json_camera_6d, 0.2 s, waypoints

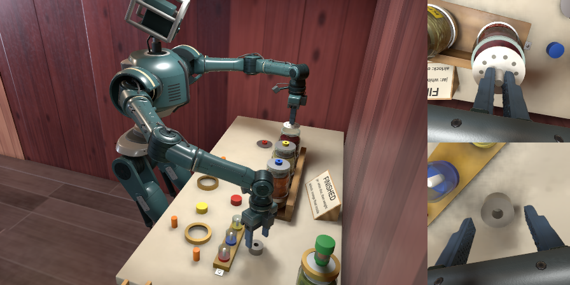R 136 299 1024, -1 88 48, 77 -30 57, 64. L 335 -95 1393, -2 88 47, 34 -44 83, 11. Base. Camera 791, 2 -88 -47
{"right": {"position": [0.136, 0.299, 1.024], "rotation": [-0.642, -0.371, 0.671, 0.767, -0.297, 0.569], "gripper": 0.064}, "left": {"position": [0.335, -0.095, 1.393], "rotation": [-0.940, -0.175, 0.294, 0.342, -0.437, 0.832], "gripper": 0.011}, "base": [0.000, 0.000, 0.000]}

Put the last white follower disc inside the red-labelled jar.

{"right": {"position": [0.136, 0.301, 1.023], "rotation": [-0.641, -0.370, 0.672, 0.767, -0.297, 0.569], "gripper": 0.064}, "left": {"position": [0.335, -0.095, 1.393], "rotation": [-0.940, -0.172, 0.295, 0.342, -0.438, 0.832], "gripper": 0.009}, "base": [0.000, 0.000, 0.000]}
